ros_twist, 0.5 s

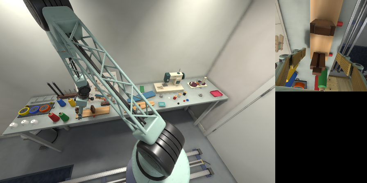R 782 73 56, 28 30 -91, -74 67 -1, 122. Base. Camera 30 145 850, 44 -56 -70, -79 -61 0

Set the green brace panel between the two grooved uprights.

twist: {linear: {x: -0.024, y: -0.025, z: 0.012}, angular: {x: 0.00, y: 0.00, z: 0.00}}
gripper: {position: 0.122}
cmd_vel: {linear: {x: 0.000, y: 0.000}, angular: {z: 0.000}}
